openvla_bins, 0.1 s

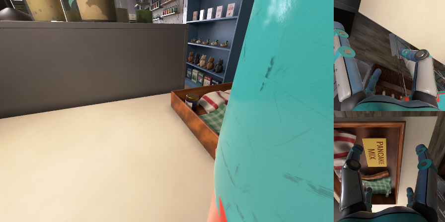R 391 -83 380, 1 85 52, -42 47 -77, 126, tips 0 -72 123, 73 0 123, 0 73 123, -73 0 123. L -338 122 -71, 1 85 53, -10 -52 85, 58, tips 0 35 123, 97 0 108, 0 -36 123, -96 0 108. Base. Head -59 31. Camera 294, 0 -85 -52

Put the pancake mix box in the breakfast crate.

130 130 122 128 128 128 255 128 128 128 128 128 128 128 128 128 128 128 128 128 128 128 128 128 128 118 128 128 128 128 128 128 128 128 128 128 128 128 128 128 128 128 128
